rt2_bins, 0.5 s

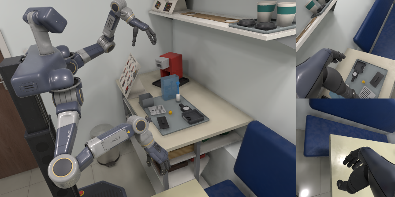R 365 -404 113, -22 11 -97, 79 -56 -25, 44, tips 15 17 124, 21 76 126, 4 77 125, -12 77 122, -27 79 109. L 517 71 533, 2 -5 -100, -82 57 -5, 96, tips 15 12 123, 21 -106 124, 4 -106 125, -13 -107 122, -28 -104 102. Base. Camera 160 -1044 827, 26 84 -48, 93 -35 -9

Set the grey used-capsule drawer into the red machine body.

0 128 128 128 128 128 128 137 128 128 128 128 128 128 128 128 128 128 128 128 128 128 128 126 150 93 105 122 193 0 128 128 128 128 128 128 128 128 128 128 128 128 128 128 128 128 128 128
